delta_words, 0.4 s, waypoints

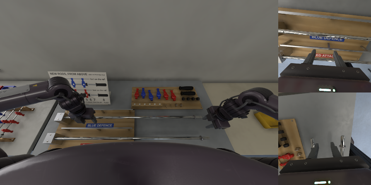R 410 583 171, 0 100 0, 0 0 -100, 40. L -298 572 173, 0 99 -13, 100 0 0, 60. Base. Head 0 56. Camera 711, 0 83 56, 100 0 0

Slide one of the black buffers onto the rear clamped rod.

R right 57 down 17 away 154 tipaway 0 L right 0 tipaway 0 B500500500 E500500
